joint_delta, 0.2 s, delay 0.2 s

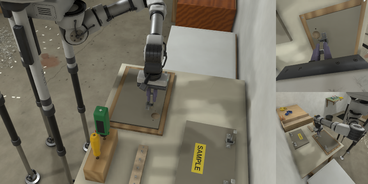R joints -36 107 89 120 75 82 6, 616 -175 99, 0 0 -100, -100 -1 0, 12. Torso joints 637. Base. Camera 757 -1049 999, -16 70 -70, 98 22 0

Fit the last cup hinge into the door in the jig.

R527488522465516495513488 B500500500
